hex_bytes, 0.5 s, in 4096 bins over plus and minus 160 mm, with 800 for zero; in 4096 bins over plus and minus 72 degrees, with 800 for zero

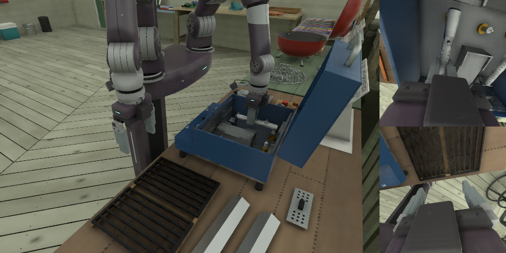R -143 377 498, 0 100 1, -53 1 -85, 94. L 246 480 753, 0 100 0, -52 -1 -85, 19. Base. Camera 594, 0 56 83, 100 0 0

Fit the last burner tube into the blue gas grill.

80080080080080080000080A8098C88027FD80EFFF800800800
